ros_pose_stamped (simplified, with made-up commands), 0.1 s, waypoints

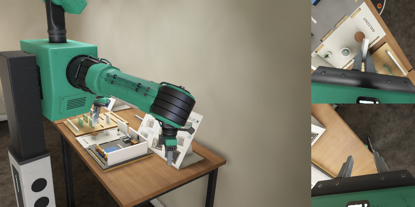R 320 -421 154, 0 0 -100, -61 -79 0, 52. L 328 194 158, -20 2 -98, -52 84 12, 7. Base. Camera -410 -1091 757, 65 68 -33, 73 -68 3
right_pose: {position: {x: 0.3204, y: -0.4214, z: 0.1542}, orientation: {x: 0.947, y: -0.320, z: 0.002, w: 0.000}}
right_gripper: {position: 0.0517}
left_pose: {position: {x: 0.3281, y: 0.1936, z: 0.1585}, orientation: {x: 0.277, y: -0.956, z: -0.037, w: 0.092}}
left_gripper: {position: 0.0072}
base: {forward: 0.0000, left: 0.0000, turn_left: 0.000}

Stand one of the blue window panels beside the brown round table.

right_pose: {position: {x: 0.3205, y: -0.4218, z: 0.1538}, orientation: {x: 0.946, y: -0.325, z: 0.000, w: -0.004}}
left_pose: {position: {x: 0.2857, y: 0.1403, z: 0.1568}, orientation: {x: 0.138, y: -0.985, z: -0.069, w: 0.074}}
left_gripper: {position: 0.0000}
base: {forward: 0.0006, left: -0.0003, turn_left: 0.000}
